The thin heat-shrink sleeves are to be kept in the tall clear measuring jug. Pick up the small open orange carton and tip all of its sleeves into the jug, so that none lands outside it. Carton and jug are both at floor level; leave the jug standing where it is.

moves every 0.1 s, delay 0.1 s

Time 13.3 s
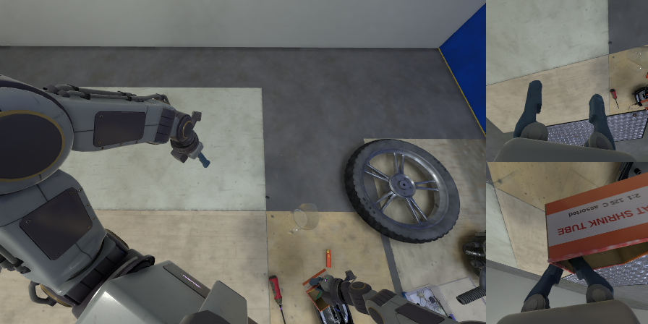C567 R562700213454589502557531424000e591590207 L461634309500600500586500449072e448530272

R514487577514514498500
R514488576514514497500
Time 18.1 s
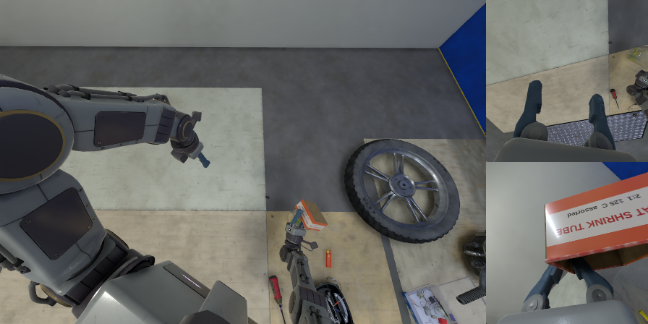C567 R559695276531468590583556491000e540647207 L461634309500600500586500449072e448530272

R503499503496500504500e512494509
R506498506492500509500e521487521
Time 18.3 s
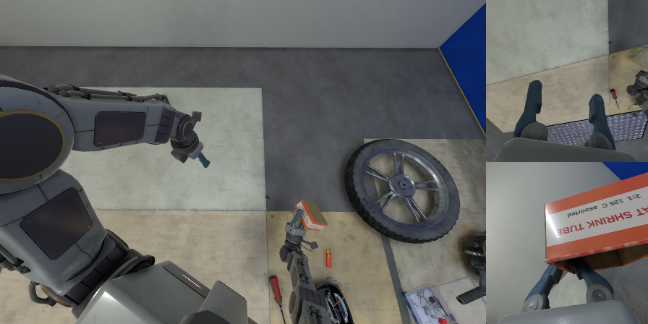C567 R559695276531468590583556491000e540647207 L461634309500600500586500449072e448530272

R511496509488500514500e528478533
R515495511485499516500
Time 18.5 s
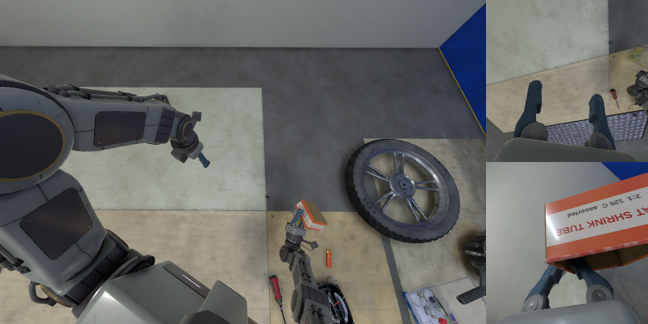C567 R559695276532473591580558489000e542646210 L461634309500600500586500449072e448530272

R517494513484499518500
R517495514483499518500
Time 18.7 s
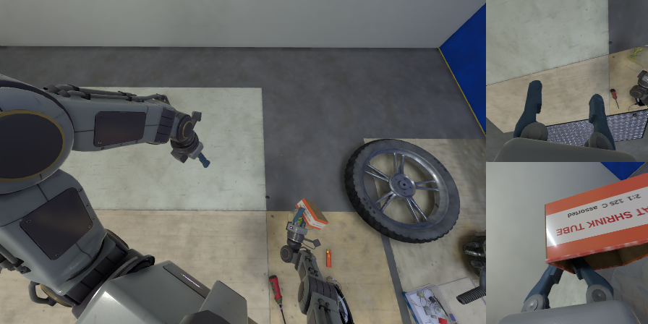C567 R561695278534483592575564484000e547642215 L461634309500600500586500449072e448530272

R515495514483499519500
R514495513483498519500
